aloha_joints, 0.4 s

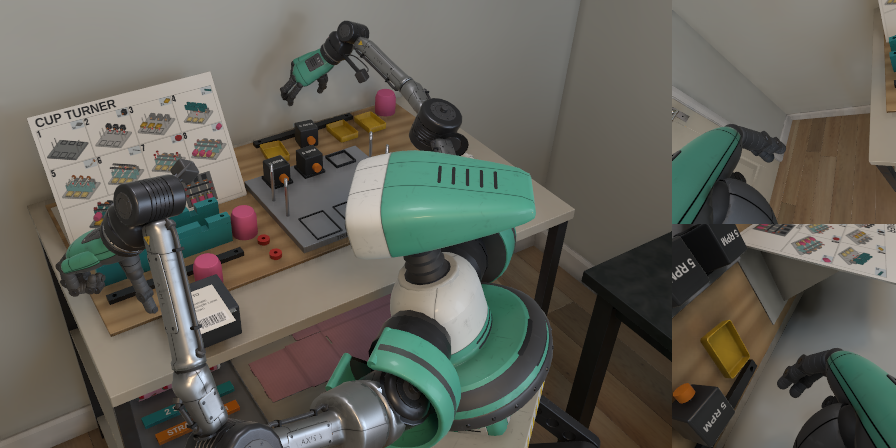R joints 135 64 -99 37 -68 74 91, 625 -636 158, 35 -40 -85, 66 75 -8, 72, tips 15 3 124, 24 90 126, 7 90 126, -10 40 66, -21 40 59. L joints 147 62 -66 88 90 -116 26, 459 347 368, 0 0 -100, -100 0 0, 96, tips 15 12 123, 24 -105 124, 6 -106 125, -10 -40 66, -21 -39 59. Torso joints 112. Base. Camera -115 932 1064, 31 -73 -61, -92 -38 -1
[2.569, 1.076, -1.148, 1.530, 1.567, -2.020, 0.457, 1.00, 0.015, 0.012, 0.123, 0.024, -0.105, 0.124, 0.006, -0.106, 0.125, -0.010, -0.040, 0.066, -0.021, -0.039, 0.059, 2.363, 1.118, -1.721, 0.652, -1.195, 1.300, 1.596, 0.75, 0.015, 0.003, 0.124, 0.024, 0.090, 0.126, 0.007, 0.090, 0.126, -0.010, 0.040, 0.066, -0.021, 0.040, 0.059, 0.112, 0.000, 0.000, 0.000]

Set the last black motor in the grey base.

[2.568, 1.077, -1.148, 1.529, 1.567, -2.020, 0.455, 1.00, 0.015, 0.012, 0.123, 0.024, -0.105, 0.124, 0.006, -0.106, 0.125, -0.010, -0.040, 0.066, -0.022, -0.039, 0.059, 2.230, 1.229, -1.702, 0.785, -1.124, 1.143, 1.673, 0.75, 0.015, 0.003, 0.124, 0.024, 0.090, 0.126, 0.007, 0.090, 0.126, -0.010, 0.040, 0.066, -0.021, 0.040, 0.059, 0.111, 0.000, 0.000, 0.000]
